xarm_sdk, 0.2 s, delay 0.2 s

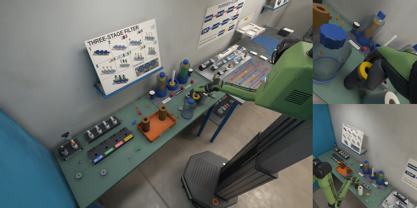R 400 -233 109, 0 0 -100, 98 -21 0, 49, tips 15 15 125, 24 78 125, 6 79 125, -10 41 58. Base. Camera 323 649 1010, 27 -58 -77, -89 -46 3
arm.set_servo_cartesian([399.7, -233.2, 109.2, 179.9, -0.1, 77.9])
arm.set_gripper_position(431)
arm.move_thumb(15.2, 15.0, 124.5)
arm.move_index(24.4, 78.3, 125.3)
arm.move_middle(6.3, 79.0, 125.3)
arm.move_ring(-9.9, 41.1, 58.3)
base.move(0.0, 0.0, 0.0)

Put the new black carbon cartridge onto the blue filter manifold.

arm.set_servo_cartesian([401.4, -234.0, 155.1, 179.9, -0.1, 76.2])
arm.set_gripper_position(303)
arm.move_thumb(17.0, 43.7, 118.1)
arm.move_index(22.7, 63.2, 122.5)
arm.move_middle(6.0, 62.5, 120.6)
arm.move_ring(-9.9, 41.9, 56.6)
